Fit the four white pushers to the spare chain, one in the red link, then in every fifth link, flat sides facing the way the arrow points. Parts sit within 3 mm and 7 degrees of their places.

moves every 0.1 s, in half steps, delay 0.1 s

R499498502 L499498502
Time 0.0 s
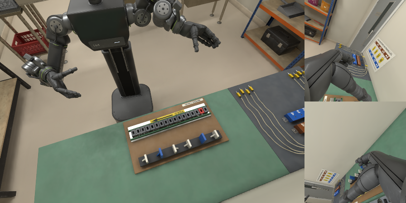C559 R424602336599492509512532406081t513490603i518589604m503590605r489590602l476588586e347658389 L548586358540534415413487453080t513510603i518411604m503410605r489410602l476412586e528539448

B504500502
B514500509
L500500500 B527500518
B539499525
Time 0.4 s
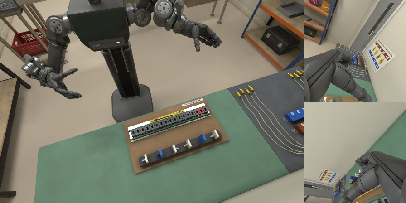C559 R426601334599492511513532406081t513490603i518589604m503590605r489590602l476588586e348658386 L550585358542534416414487452080t513510603i518411604m503410605r489410602l476412586e529539447

B547499530
B551500532
B550500532
R500498507 B545500528
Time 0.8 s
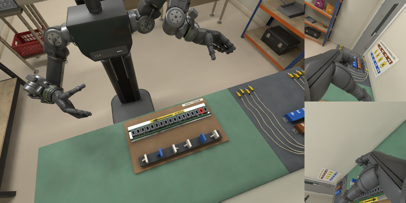C559 R438602315598492518520532408081t513490603i518589604m503590605r489590602l476588586e357658361 L559586349548534419417487445080t513510603i518411604m503410605r489410602l476412586e532539437

B535500522
L497496510 B523500515
hold
hold
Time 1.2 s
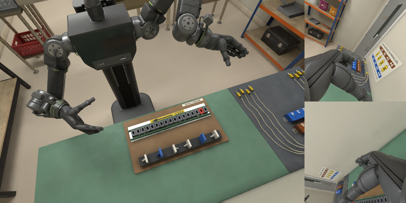C559 R451602301596492525527532409081t513490603i518589604m503590605r489590602l476588586e365658342 L570586342554534423421487440080t513510603i518411604m503410605r489410602l476412586e535539430

hold
hold
hold
hold
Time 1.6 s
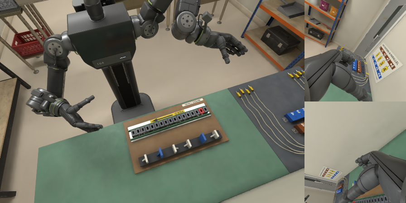C559 R450601302596492525527532409081t513490603i518589604m503590605r489590602l476588586e366658342 L569585344554534423421487440080t513510603i518411604m503410605r489410602l476412586e535539429

hold
hold
hold
hold
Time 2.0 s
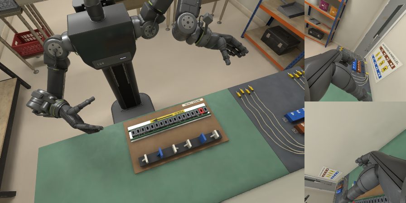C559 R450602302596492525527532409081t513490603i518589604m503590605r489590602l476588586e366658341 L569585343554534423421487440080t513510603i518411604m503410605r489410602l476412586e535539429

hold
hold
hold
hold
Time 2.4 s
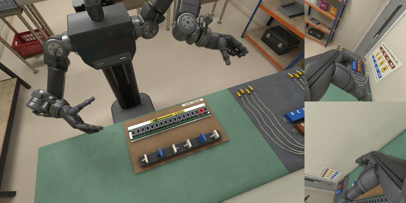C559 R450602302596492525527532409081t513490603i518589604m503590605r489590602l476588586e366658341 L569586343553534423421487440080t513510603i518411604m503410605r489410602l476412586e535539429

R498494503 L498494503
R499480502e501482498 L499480502e501482498
R499462502e501464498 L499460502e501464498
R499442502e502446497 L499442502e500448500
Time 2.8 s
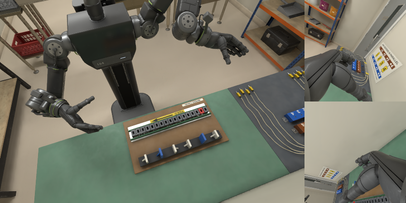C559 R450600302596492525527532409081t513490603i518589604m503590605r489590602l476588586e366658341 L569584343553534423421487440080t513510603i518411604m503410605r489410602l476412586e535539429

R498432503e502436492 L498432503e496440502
R498434503e501438494 L498434503e497440501
R499438502e500440496 L499436502e498442499
R499448502e501446503 L499446502e503444495
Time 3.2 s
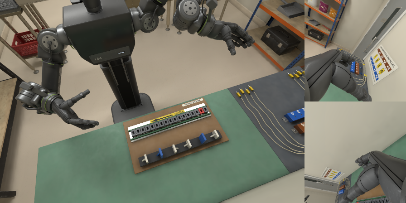C559 R450590302596492525527532409081t513490603i518589604m503590605r489590602l476588586e366649340 L569574343553534423421487440080t513510603i518411604m503410605r489410602l476412586e535530430

R499462502e499456509 L499462502e505452491
hold
hold
hold
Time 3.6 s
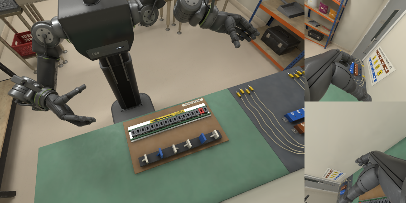C559 R450585302596492525527532409081t513490603i518589604m503590605r489590602l476588586e366642341 L569569343554534423421487440080t513510603i518411604m503410605r489410602l476412586e535523429

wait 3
Li501500500r500509501l500502501
Lm501500500r500536496l502520506
Li502500500m502500500r502554473l505545497
Lr502545457l506552474
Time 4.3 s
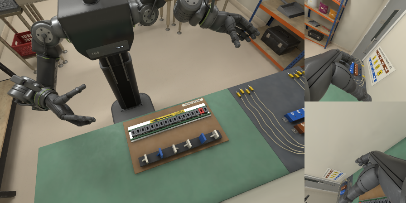C559 R450585302596492525527532409081t513490603i518589604m503590605r489590602l476588586e366641341 L569569343554534423421487440080t513510603i518411604m503410605r489422603l477417588e536522429

Lr502522461l504534460
hold
Ll500501487
Lr500500498l501500498
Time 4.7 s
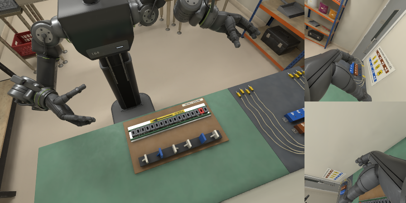C559 R450585302596492525527532409081t513490603i518589604m503590605r489590602l476588586e366641341 L569569343554534423421487440080t513511603i520411604m505411605r491467560l482468555e536522429

R494498499500502500500 Lr500500498l500500498
R485498494500504500500 Ll501500498
R468498483500510500500
R448500474500516500500 Lr500500499l500500499
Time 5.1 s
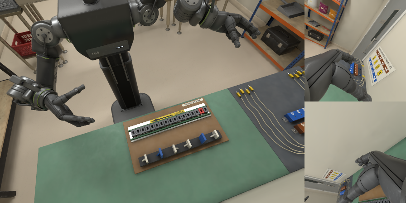C559 R450585301597492524526532409081t513490603i518589604m503590605r489590602l476588586e365641342 L569569343554534423421487440080t513511603i520411604m505411605r491467557l482468551e536522429

R430498465500522500500
R417498460500526500500 Lr500499499
R408498459500528500500
R404498462500530500500
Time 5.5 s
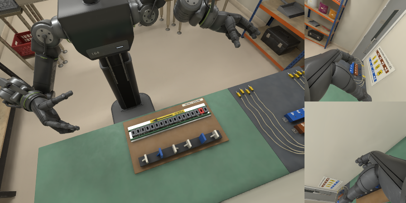C559 R439585295599492513515532407081t513490603i518589604m503590605r489590602l476588586e360641344 L569569343553534423421487440080t513511603i520411604m505411605r492467556l482468550e536522429

R408500466500528500500
R418500474500526500500
R437500481498520499500
R458498489
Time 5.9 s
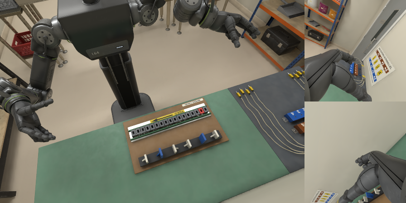C559 R425585289600492498501533405081t513490603i518589604m503590605r489590602l476588586e354640349 L569569343553534423421487440080t513511603i520411604m505411605r492466556l482468550e536522429

R477498496
hold
R496500502500502500500
hold
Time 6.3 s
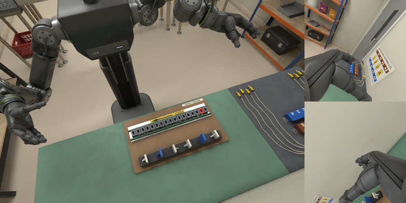C559 R421585288599491495498532405081t513490603i518589604m503590605r489590602l476588586e352641352 L569569343554534423421487440080t513511603i520411604m505411605r492466556l482468550e536522429

hold
R499498502
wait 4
R500498504
hold
hold
R498498503
hold
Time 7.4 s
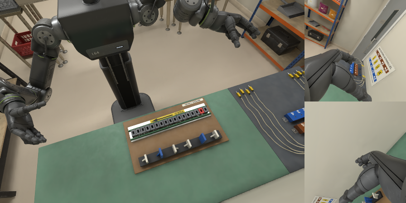C559 R421585288599491494497532405081t513490603i518589604m503590605r489590602l476588586e352641352 L569569343554534423421487440080t513511603i520411604m505411605r492466556l482468550e536522429

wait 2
L501500503499500502500
L507506509495496509500
L516516516489490522500e510510515
L528532528479484539500e516516528
L536550538468476558500e522526541
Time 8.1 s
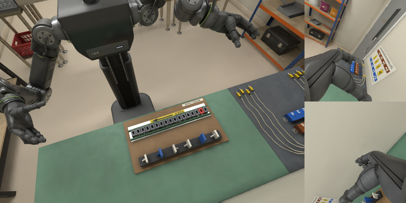C559 R421585288599491494497532405081t513490603i518589604m503590605r489590602l476588586e352641352 L570569344553535423423483439080t513511603i520411604m505411605r492466556l482468550e536523430

L537566543454468577500e533540554
L535580542440460597500e539554563
L524590533427452615500e547570570
L513594517414444633500e551586570
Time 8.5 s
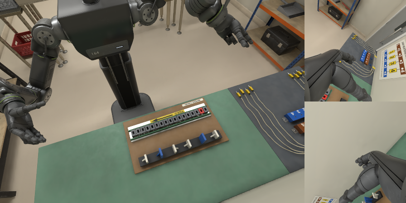C559 R421584288599491494497532405081t513490603i518589604m503590605r489590602l476588586e352641352 L576579350552537423446444437080t513511603i520411604m505411605r492466556l482468550e541528438

L499590495403434647500e556602566
L491574469392426662500e560618556
L490554443388416673500e563634542
L496534421387408686500e565644524
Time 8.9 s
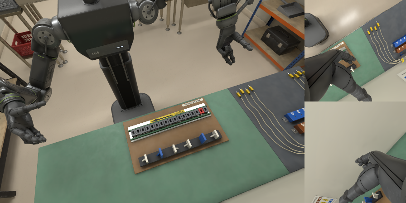C559 R421584288599492494497532405081t513490603i518589604m503590605r489590602l476588586e352641352 L577593350549536421523407472080t513511603i520411604m505411605r492466556l482468550e549543448

L513518403391402696500e564652501
L535514390400396703500e561654476
R499500502 L556522382414394707500e557648448
L566544377432394708500e554634418
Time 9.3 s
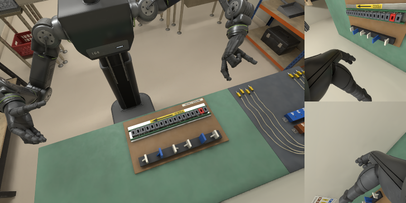C559 R421584288599492494497532405081t513490603i518589604m503590605r489590602l476588586e352641352 L578598337551541424586478546080t513511603i520411604m505411605r492466556l482468550e559565451

L565574371452394706500
L550604369472396700500e536596373
L527630372491400688500e526572359
L499640381509402673500e515542346
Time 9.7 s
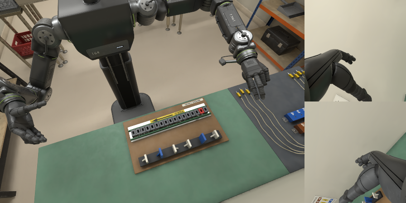C559 R421584288599492494497532405081t513490603i518589604m503590605r489590602l476588586e352641352 L588608318529567431516567572080t513511603i520411604m505411605r492466556l482468550e566585437

L473640398526406653500e504514349
L454628421538408632500e495488353
L441608446548412610500e485468356
Re500500500 L437582472552414589500e477450367
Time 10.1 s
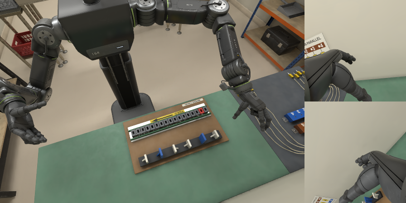C559 R421585288599492494497532405081t513490603i518589604m503590605r489590602l476588586e352641352 L586631300492582443429535561080t513511603i520411604m505411605r492466556l482468550e568590414

Re500498500 L441554493556418570500e469438379
L450526510554422553500e465432391
L460504520551430540500e464434409
L467486524544438528500e463434422
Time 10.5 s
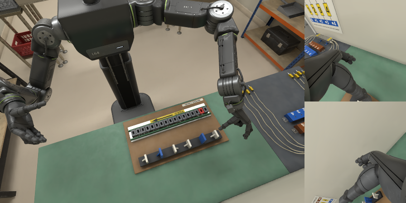C559 R421584288599492494497532405081t513490603i518589604m503590605r489590602l476588586e352641352 L576643297475588459404484524080t513511603i520411604m505411605r492466556l482468550e564582395

L475476527537446520500e465442437
L480472525531454514500e467448450
L487472522525464508500e473462463
L490478517518476506500e480472472
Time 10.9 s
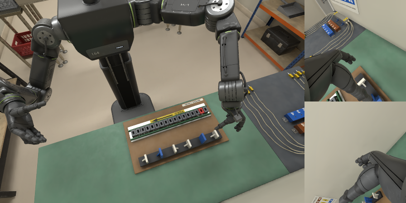C559 R421585288599491494497532405081t513490603i518589604m503590605r489590602l476588586e352641352 L572641301473592470406469489080t513511603i520411604m505411605r492466556l482468550e559572385

hold
L497492505504494500500
hold
hold
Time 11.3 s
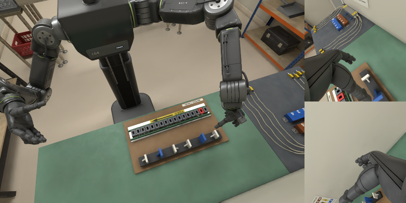C559 R421584288599491494497532405081t513490603i518589604m503590605r489590602l476588586e352641352 L571638303474593474408468476080t513511603i520411604m505411605r492466556l482468550e557568382

hold
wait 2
L497498505
hold
hold
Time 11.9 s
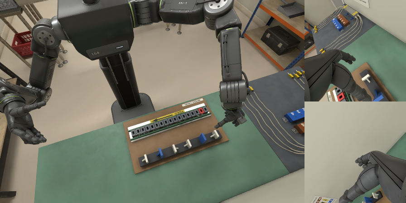C559 R421585288599492494497532405081t513490603i518589604m503590605r489590602l476588586e352641352 L571638303474593474408468476080t513511603i520411604m505411605r492466556l482468550e557568382

hold
hold
L499504502t500496501i500507501m500504500
L499512502t500491501i500512501m500509500
L499520502t500489501i500514501m500512500
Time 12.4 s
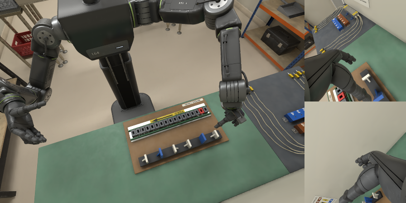C559 R421584288599492494497532405081t513490603i518589604m503590605r489590602l476588586e352641352 L571638303474593474408468476080t513509604i520415605m505413605r492466556l482468550e557568383

L499524502t500487500i500512500m500512500
L498526503t500488500i500511500m500512500
L500526504t500488500i500511500m500512500
L500528504t500486500i500511500m500512500
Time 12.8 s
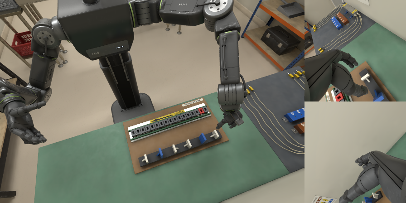C559 R421585288599492494497532405081t513490603i518589604m503590605r489590602l476588586e352641352 L570642303474593474408468476051t513494604i520431606m505428605r492466556l482468550e557570382

L500528504t500488500i500505500m500512500
L499528502i500506500m500505500
L499528502t500497500m500505500
L499528502i500502500m500501500
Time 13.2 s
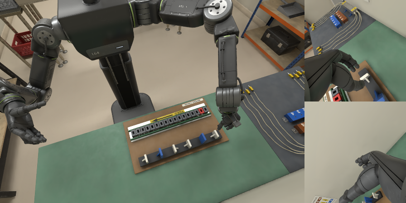C559 R421584288599492494497532405081t513490603i518589604m503590605r489590602l476588586e352641352 L571647304474593474408468476029t513481605i520440606m505439605r492466556l482468550e557572381

L498526503t500495499i500504499m500505499r500500498l500499499e502526497
L500526504t500499500i500501500m500501500r500500499l500499500e502526497
L500528504e501524498
L501528503i500499500r500500501e498516496
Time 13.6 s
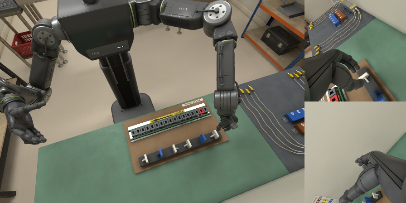C559 R421585288599492494497532405081t513490603i518589604m503590605r489590602l476588586e352641352 L571651304474593475408468476023t513478604i520443605m505442605r492466555l482467550e557575381

L501528503i500499500
L501528503l501501500
L498528503
L498526503e501528498
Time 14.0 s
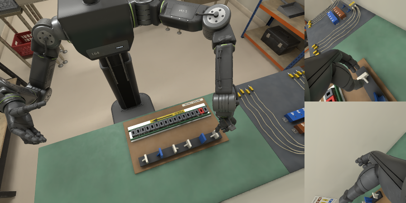C559 R421584288599492494497532405081t513490603i518589604m503590605r489590602l476588586e352641352 L571656304474593475408468476025t513479605i520442605m505442605r492466556l482467550e557578380

L498526503
L500528504
L501528503
L499528502
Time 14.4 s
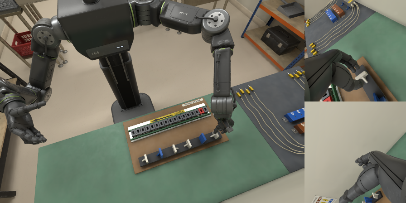C559 R421584288599492494497532405081t513490603i518589604m503590605r489590602l476588586e352640352 L571660304474593475408468476025t513479605i520442605m505442605r492466556l482468550e557581380

L499528502
L499526502
L499526502t500497500i500503500m500503500
L499524502t500495500i500505500m500505500
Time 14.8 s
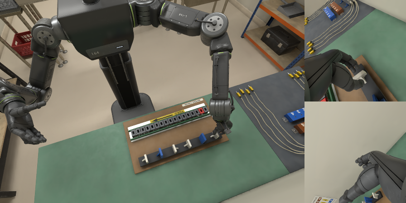C559 R421585288599492494497532405081t513490603i518589604m503590605r489590602l476588586e352640352 L571665304474593475408468476025t513479605i520442605m505442605r492466556l482468550e557584379

L499520502t500495500i500505500m500505500
Lt500495500i500506500m500505500
Lt500495500i500506500m500505500
Lt500495500i500506500m500505500
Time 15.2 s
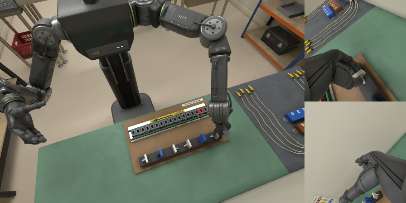C559 R421585288599492494497532405081t513490603i518589604m503590605r489590602l476588586e352640352 L571668304474593475408468476013t513474605i520448606m505448605r492466556l482468550e556586378

Lt500495500i500506500m500505500
Lt499500500i500502500
Lt500495498i499503498m500502498r500500499
Lt501489496i499505497m500504497r500500498l500500498
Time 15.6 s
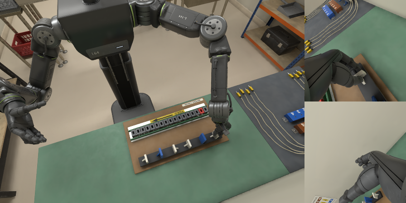C559 R421584288599492494497532405081t513490603i518589604m503590605r489590602l476588586e352640352 L571668304474593474408468476008t513472605i520452606m505451606r492466556l482468550e556586378

Lt502484494i499506497m500505496r500500497
Lt502486495m499506497l501500498
L498486503i498507498r500500498l501500498
L498474503500502500500t501488496r500500498
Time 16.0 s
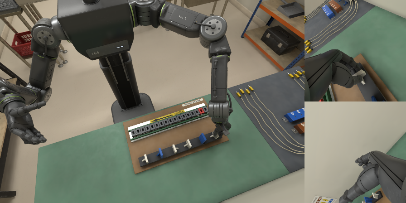C559 R421585288599492494497532405081t513490603i518589604m503590605r489590602l476588586e352640352 L571668304474593474408468476005t513470604i520452605m505451605r492467553l483467548e556586378

L497452505499508502500r500500498l500500498
L496438507500520500500
L495436513500548500500m500506498r500500498l500500498e521464543
L493448519500576500500e527474553
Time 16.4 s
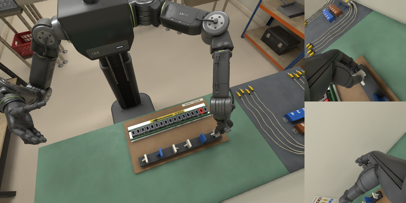C559 R421585288599491494497532405081t513490603i518589604m503590605r489590602l476588586e352640352 L570661304473593476407468481005t513470604i519452605m505451605r492467551l482467546e558584380

L492462525499598502500e529482561
L491472532499608502500r500499498l500499499e528492566
L488480535497612501500e525498559
L485486540498612499500
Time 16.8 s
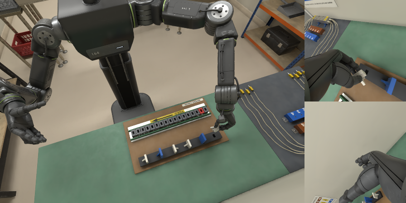C559 R421584288599491494497532405081t513490603i518589604m503590605r489590602l476588586e352641352 L569656309464593492410468528005t513470604i519452605m505452605r492466549l482467544e562580389

L484492542498612499500
L481496544498612499500r500499499l500499499
L481498544500614500500
L480498546500614500500
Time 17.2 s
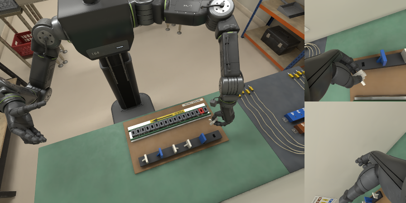C559 R421584288599492494497532405081t513490603i518589604m503590605r489590602l476588586e352641352 L567654315467593513442468575005t513470604i519452605m505452605r492465548l482466544e565581398

L480498546499614502500
L479498548499614502500r499499499e504514512
L479498548499612502500e502510504
L477498547500614500500e499506497
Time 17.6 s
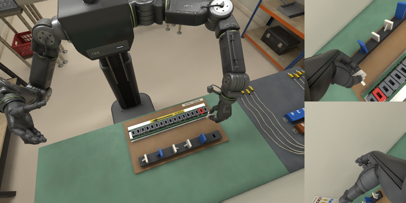C559 R421584288599492494497532405081t513490603i518589604m503590605r489590602l476588586e352641352 L564654323481593530495468595005t513470604i519452606m505452605r492465547l482465543e566584403

L476500548500614500500e498508492
L476502548502614501500e498508485
L478506545502614501500
L478508541502612501500
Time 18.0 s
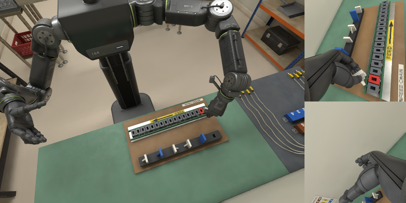C559 R421584288599492494497532405081t513490603i518589604m503590605r489590602l476588586e352641352 L561655330502593536550468581005t513470604i519452606m505452605r491464547l482465543e566584403

L481512535502606501500
L483514532502598501500
L487518525502578501500
L489520519502558501500
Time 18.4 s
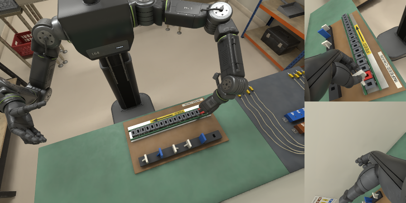C559 R421584288599492494497532405081t513490603i518589604m503590605r489590602l476588586e352641352 L559657335521593529585468542005t513470604i519452606m505451605r491464547l482465543e566586400

L493516512502534501500
L496510507
hold
hold
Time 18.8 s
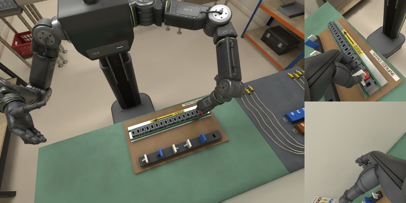C559 R421584288599492494497532405081t513490603i518589604m503590605r489590602l476588586e352641352 L559659337525593525592468524005t513470604i519452606m505452605r491464547l482465543e565588398

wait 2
L499498502499498502500
L501496503498494508500e501496503
L500498504495492513500
L501502505494490518500
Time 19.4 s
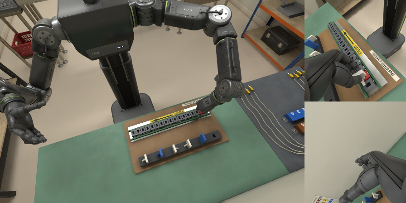C559 R421585288599492494497532405081t513490603i518589604m503590605r489590602l476588586e352641352 L559659337524594525592470524005t513470604i519452606m505451605r491464547l482465543e565588398

L500506504495492516500
L500510504
L498512503
L499514502
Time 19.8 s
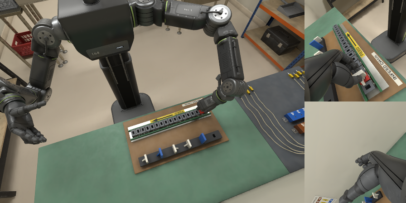C559 R421584288599492494497532405081t513490603i518589604m503590605r489590602l476588586e352641352 L559660337515596524593478529005t513470604i519452606m505452605r491464547l482465543e565588400

L499514502
L499514502
L499514502
L499514502
